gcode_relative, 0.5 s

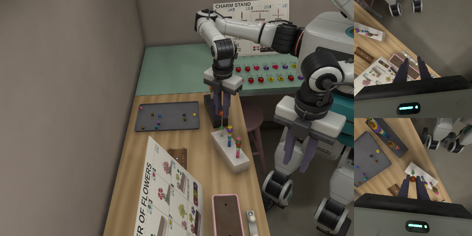R 338 -318 167, 0 0 -100, 1 100 0, 21. L 520 20 298, 0 0 -100, 0 100 0, 30. Base. Camera 1020 138 864, -53 -54 -66, -66 75 -9

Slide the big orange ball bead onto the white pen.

T1 G91 G1 X0.2 Y0.2 Z-38.9 A0.0 B0.0 C0.0 S0.0
